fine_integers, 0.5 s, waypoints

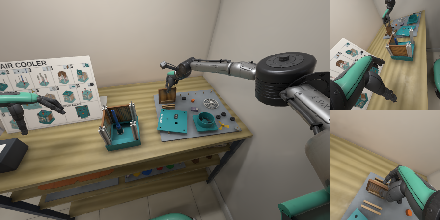R 705 -185 111, 1 26 -97, 100 -7 0, 8, tips 15 30 124, 15 63 125, 6 44 74, -10 40 66, -22 39 59. L 501 322 192, -13 -11 -98, -64 77 0, 96, tips 15 12 123, 21 -106 124, 4 -106 125, -13 -107 122, -28 -104 102. Base. Head -14 41. Camera 108 -20 550, 69 -18 -70, -23 -97 1
70457,-18508,11116,-21560,-20120,-2753,814,1461,3030,12406,1546,6328,12517,612,4361,7430,-1020,4027,6574,-2166,3872,5929,50149,32158,19180,10183,-27965,928,9600,1510,1200,12309,2107,-10567,12423,400,-10621,12530,-1252,-10690,12154,-2812,-10439,10221,0,0,0,-2365,7192

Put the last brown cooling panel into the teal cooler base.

70460,-18526,11130,-21564,-20121,-2756,39,1471,3701,12410,1558,5599,12528,578,4374,7379,-1030,3998,6606,-2086,3906,5862,50133,32149,19193,10185,-27970,930,9600,1510,1200,12309,2107,-10567,12423,400,-10621,12530,-1252,-10690,12154,-2812,-10438,10221,7,1,0,-2348,7188
